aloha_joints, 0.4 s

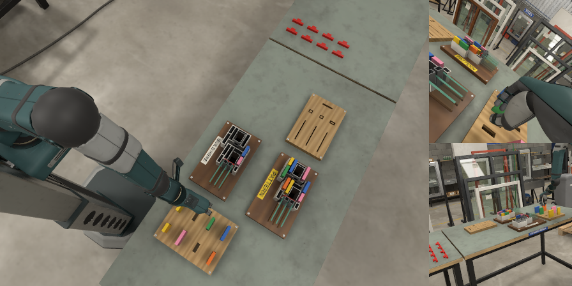R joints 81 51 120 -28 11, 161 -487 982, 12 0 -99, 0 -100 0, 17, tips 15 31 124, 21 63 125, 4 63 126. Torso joints 862. Base. Camera 64 -582 1960, 29 16 -94, 53 -85 2
[1.409, 0.883, 2.101, -0.496, 0.200, 0.18, 0.015, 0.031, 0.124, 0.021, 0.063, 0.125, 0.004, 0.063, 0.126, 0.862, 0.000, 0.000, 0.000]

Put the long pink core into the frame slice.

[1.406, 0.883, 2.100, -0.495, 0.201, 0.18, 0.015, 0.032, 0.124, 0.021, 0.063, 0.126, 0.004, 0.063, 0.126, 0.862, -0.090, 0.000, 0.000]
